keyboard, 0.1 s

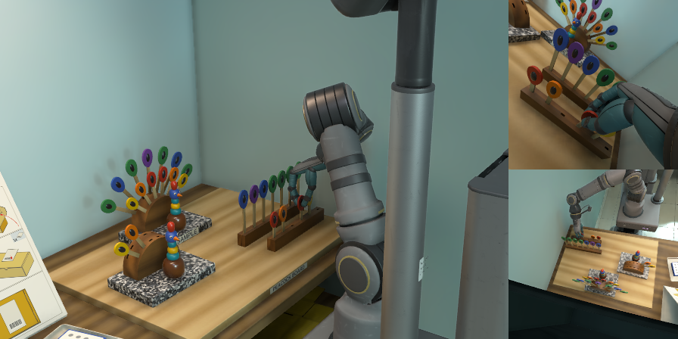R 91 624 1458, -10 98 -14, -81 0 59, 3, tips 13 32 104, 18 48 104, 3 47 103. Base. Camera 717, -1 35 94, 100 2 0

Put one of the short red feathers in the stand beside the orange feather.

> r1 x3
